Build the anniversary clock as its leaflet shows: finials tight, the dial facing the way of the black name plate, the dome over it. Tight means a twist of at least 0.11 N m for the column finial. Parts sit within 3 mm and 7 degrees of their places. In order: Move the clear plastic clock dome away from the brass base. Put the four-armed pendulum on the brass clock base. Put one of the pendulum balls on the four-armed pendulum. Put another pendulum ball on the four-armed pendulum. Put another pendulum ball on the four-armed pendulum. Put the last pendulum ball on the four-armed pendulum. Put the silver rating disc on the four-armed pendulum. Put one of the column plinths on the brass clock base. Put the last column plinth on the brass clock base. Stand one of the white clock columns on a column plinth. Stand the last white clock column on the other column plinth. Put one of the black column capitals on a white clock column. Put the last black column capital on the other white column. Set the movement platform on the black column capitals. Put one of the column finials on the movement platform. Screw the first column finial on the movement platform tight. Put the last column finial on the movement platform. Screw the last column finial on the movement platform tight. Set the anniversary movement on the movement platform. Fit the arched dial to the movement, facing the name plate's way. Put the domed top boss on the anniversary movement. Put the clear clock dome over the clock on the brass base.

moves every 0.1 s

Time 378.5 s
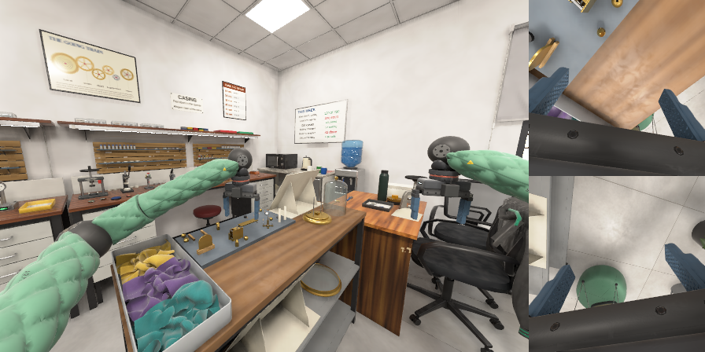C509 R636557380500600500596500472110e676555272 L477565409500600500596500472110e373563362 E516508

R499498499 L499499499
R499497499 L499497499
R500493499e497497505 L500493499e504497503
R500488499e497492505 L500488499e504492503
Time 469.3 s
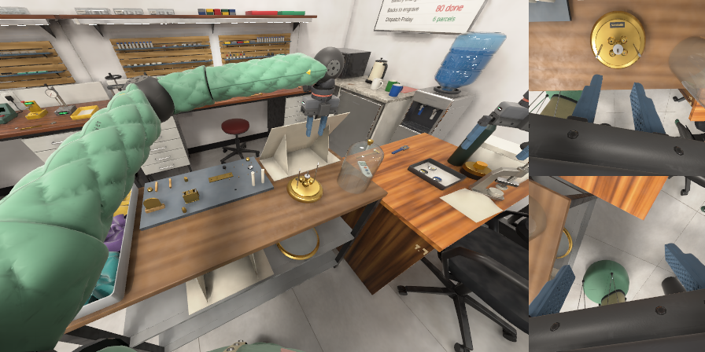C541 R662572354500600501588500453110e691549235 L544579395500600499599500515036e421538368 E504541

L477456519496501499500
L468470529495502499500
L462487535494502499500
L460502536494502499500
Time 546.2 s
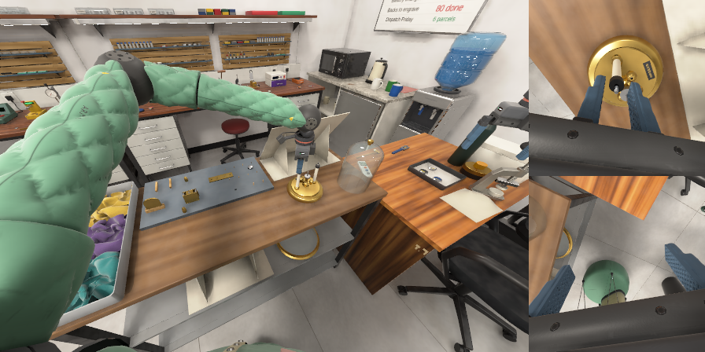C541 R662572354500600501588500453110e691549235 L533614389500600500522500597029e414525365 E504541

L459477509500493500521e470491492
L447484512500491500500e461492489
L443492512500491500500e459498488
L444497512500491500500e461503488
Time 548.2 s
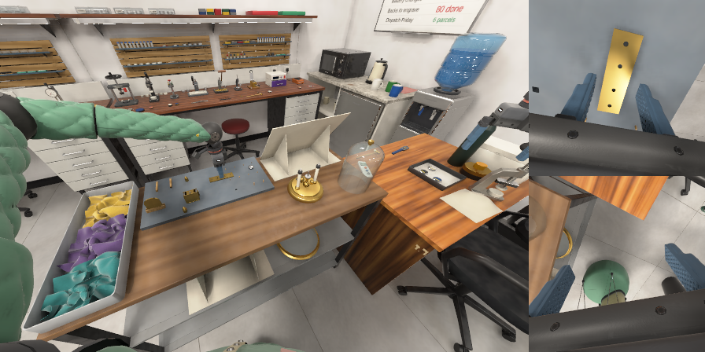C541 R663572354500600501588500453110e693549234 L445640412500600500463500593050e352537339 E504541

hold
hold
L499505499
L499511500
L499512500
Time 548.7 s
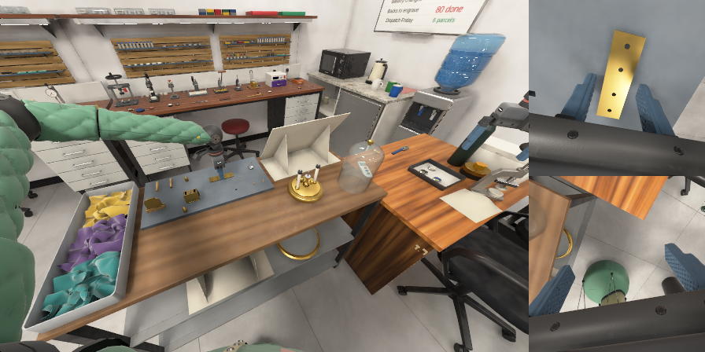C541 R663572354500600501588500453110e693549235 L445643412500600500462500593050e352539340 E504541

L499509500
hold
hold
L499498499500500500475
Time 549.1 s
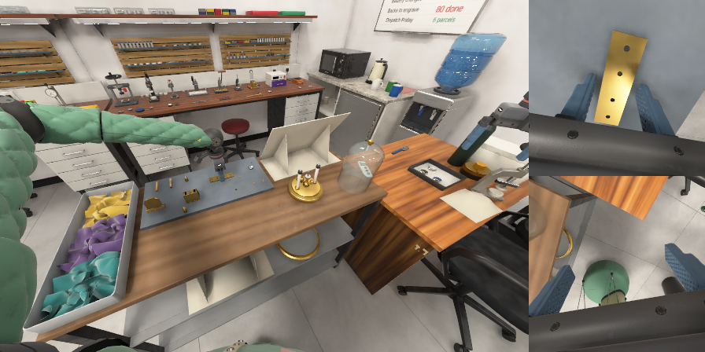C541 R663572354500600501588500453110e693549234 L445645412500600500462500593050e353540340 E504541

hold
hold
hold
L499498499
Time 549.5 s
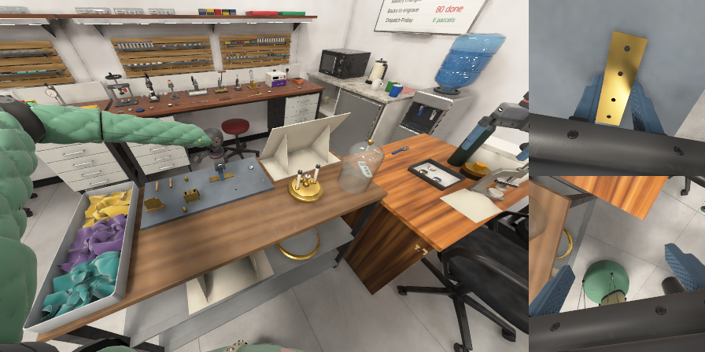C541 R663572354500600501588500453110e692549235 L445645413500600500462500593034e353540340 E504541

L499494499
L499487499
L499476499
L499468499e501487499
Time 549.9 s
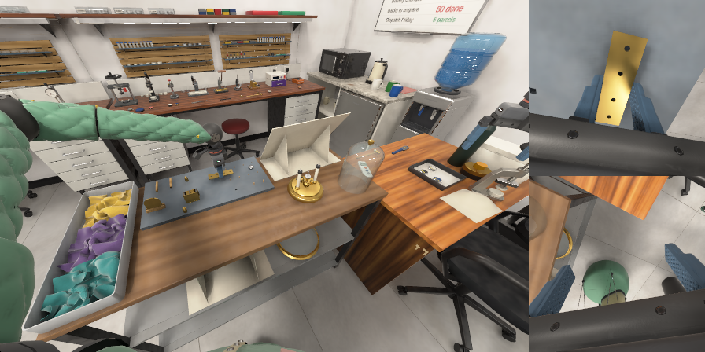C542 R663572354500600501588500453110e693549234 L445639412500600500462500593034e352539339 E504541

L499468498e501487499
L500473499e503491501
L500485499e503496502
L499494500
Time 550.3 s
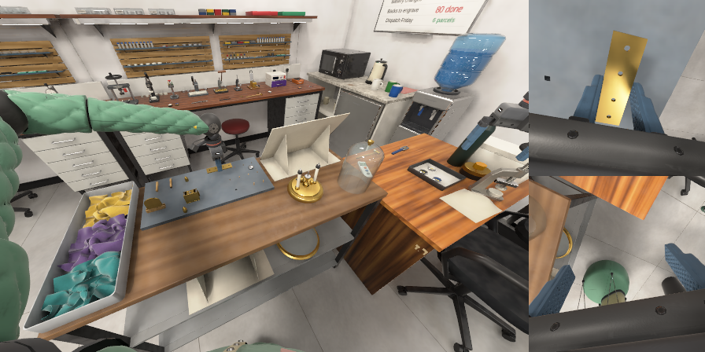C541 R663572354500600501588500453110e692549235 L445630412500600500462500593034e351534338 E504541

hold
hold
L506492494
L515486488
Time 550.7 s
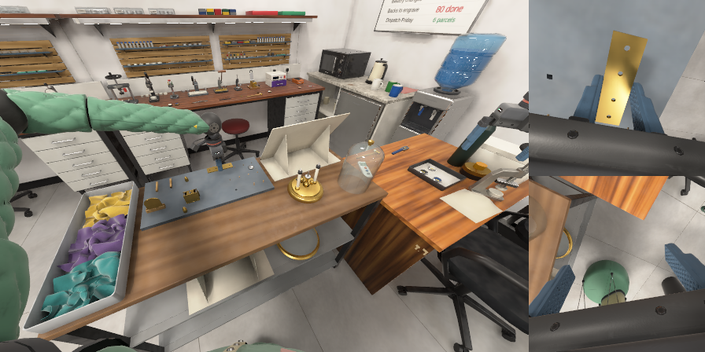C542 R663572354500600501588500453110e693549234 L447629411500600500462500593034e351533338 E504541

L527483481
L536484475
L541485471e522491515
L542487471500499500500e524490516
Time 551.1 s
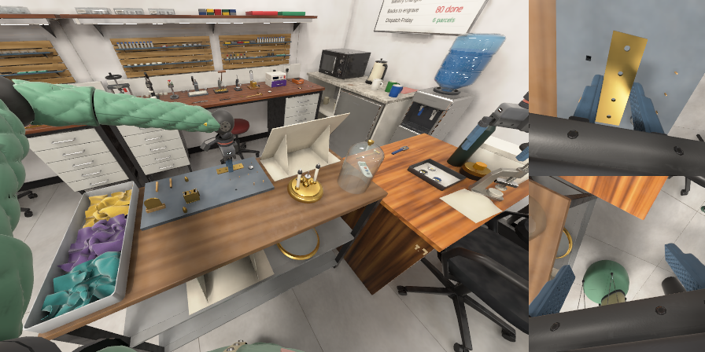C541 R663572354500600501588500453110e692549234 L462623401500600500462500593034e356529341 E504541

L543487471e526491517
L543487471e529492518
L543486474e530493518
L545486476e533492519
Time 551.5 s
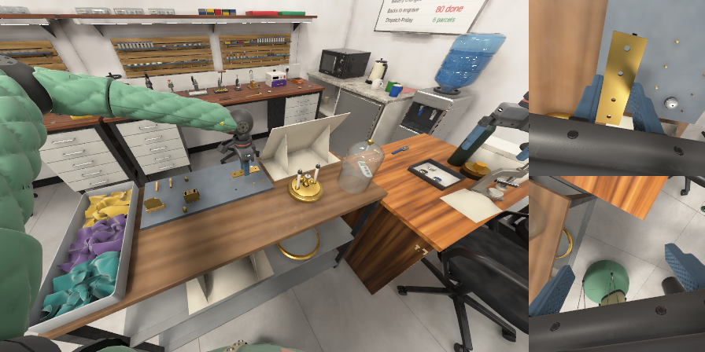C541 R663572354500600501588500453110e692549235 L481618390499600500461500592034e366524347 E504541

L546486479e537493520
L547486483500499499500e540493520
L548485487e544494520
L550484490e547494520
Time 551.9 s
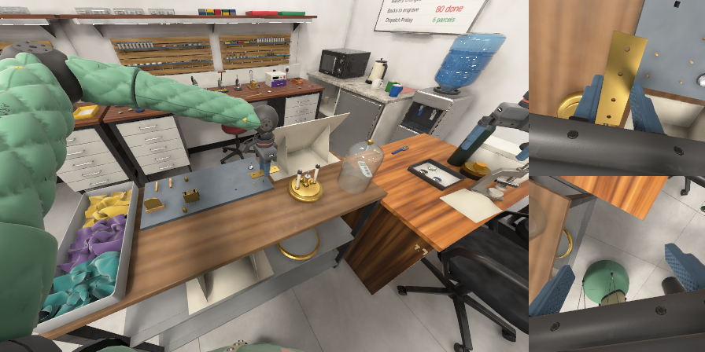C541 R663572354500600501588500453110e692549235 L501612383500600500461500592034e381520354 E504541

L550485495e549496519
L549485499e549496517
L548485504500499500500
L549485507
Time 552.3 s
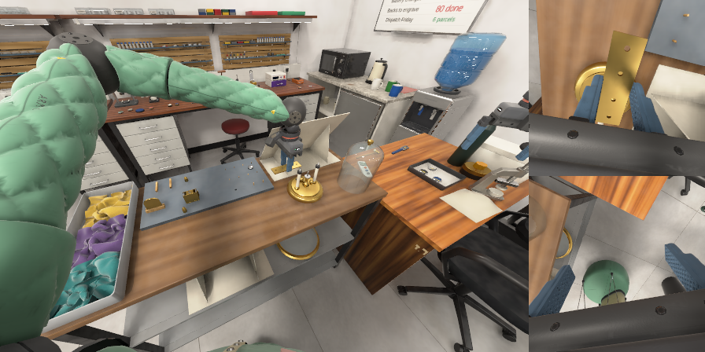C541 R662572354500600501588500453110e692549235 L522607384499600500460500592034e400517360 E504541

L549487509
L549489510
L547496510e552507510
L541506508e547509508
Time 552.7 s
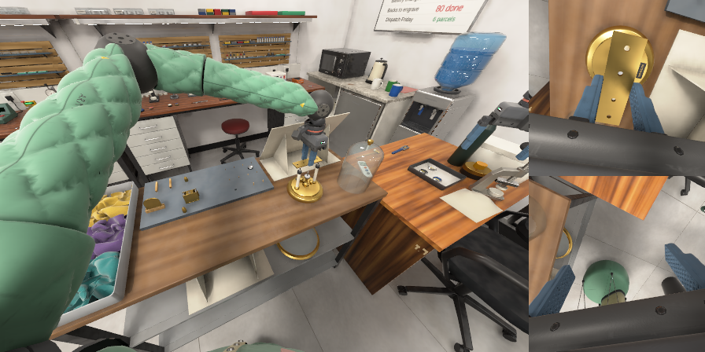C541 R662572354500600501588500453110e692549235 L541604388499600499460500592034e420517364 E504541

L525512504e533514507
L508513501e516514505
L498509500
hold
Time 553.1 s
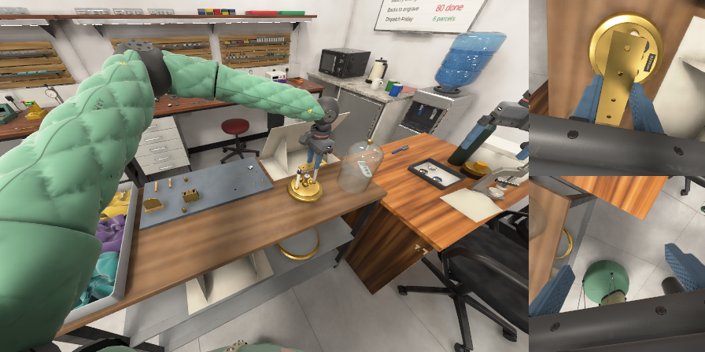C542 R662572354500600501588500453110e691549235 L547609389500600500460500592034e426520365 E504541

hold
hold
hold
hold
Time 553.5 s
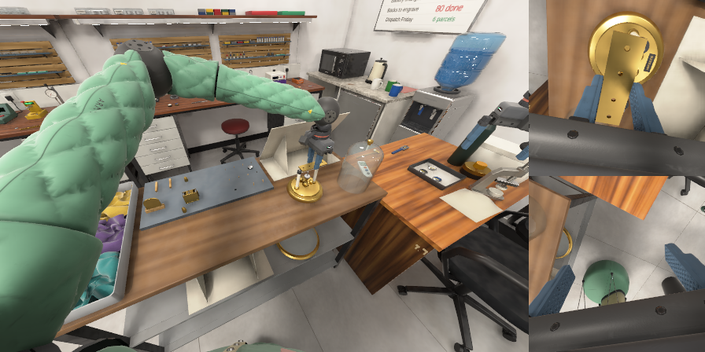C541 R662572354500600501588500453110e691549235 L547609389500600500460500592034e427520366 E504541

hold
hold
hold
hold
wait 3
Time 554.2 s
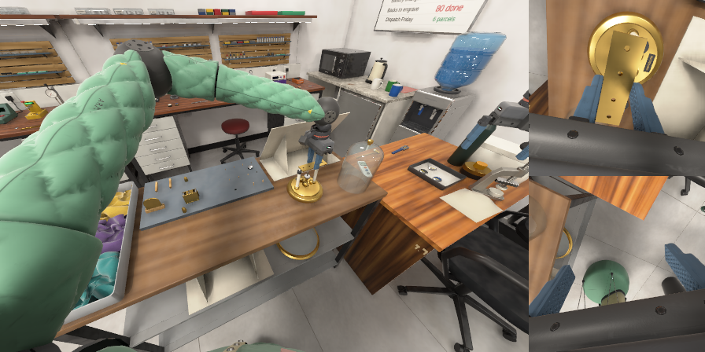C541 R662572354500600501588500453110e691549235 L547609389500600500460500592034e427520365 E504541

hold
L497499504
L494500509
L494501510
L495501507
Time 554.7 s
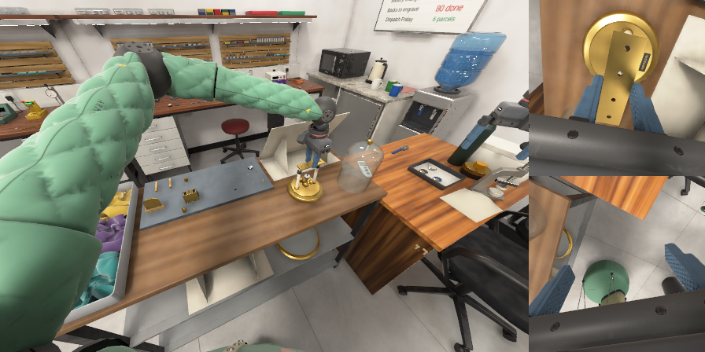C541 R662572354500600501588500453110e691549235 L546610392500600500460500592034e426521366 E504541

L497501504
L498501501
L498502500
L499503499
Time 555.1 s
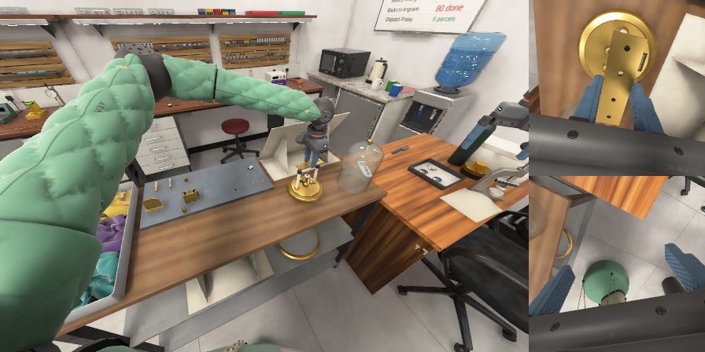C542 R662572354500600501588500453110e691549235 L545611393500600500460500592034e426522366 E504541

L499503499
L499503499
L499503499
L499503499
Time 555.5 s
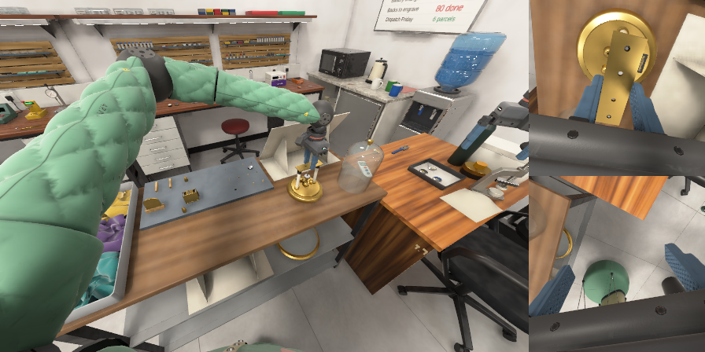C542 R662572354500600501588500453110e691549235 L545614394500600500460500592034e426523366 E504541

L499501499
hold
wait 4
L499499498
L499500498
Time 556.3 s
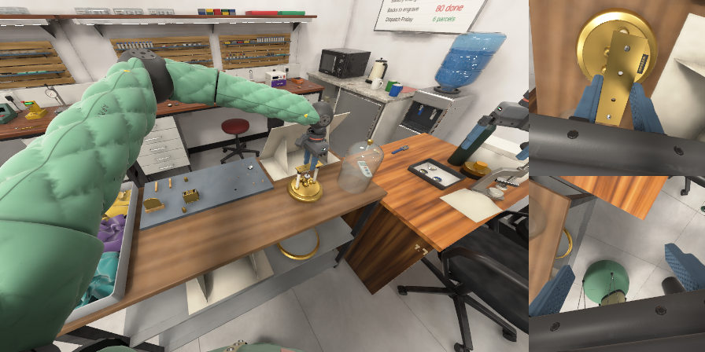C541 R662572354500600501588500453110e691549235 L545614394500600500460500592034e426524366 E504541

L499501498500499500500
L499501499
L499502499
L498502499
